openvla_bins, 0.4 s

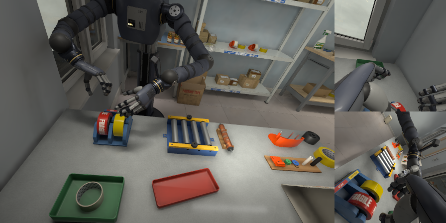R -297 -83 683, 1 95 32, 99 -5 11, 52, tips 15 13 124, 22 81 125, 4 80 126, -12 81 122, -28 83 109. L -182 -43 638, -94 25 23, 3 -62 79, 94, tips 15 9 124, 20 -98 127, 4 -103 125, -13 -102 122, -28 -100 105. Base. Camera 628, 14 -77 -62

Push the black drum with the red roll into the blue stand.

done
